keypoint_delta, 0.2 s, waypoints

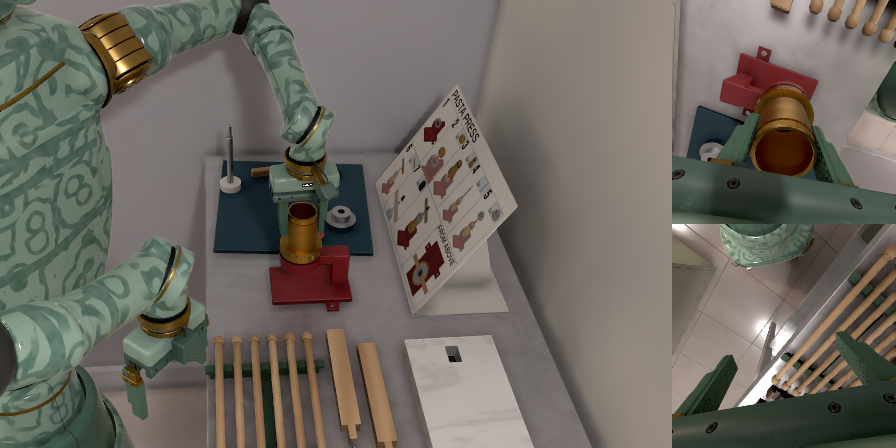R -171 890 724, 0 100 0, 54 0 84, 110. L 2 891 1081, 0 100 -1, -97 0 -23, 54. Base. Camera 1039, 4 63 77, 100 -7 0

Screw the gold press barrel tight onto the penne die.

R500500500 L499499499477502501525500500 B500500500
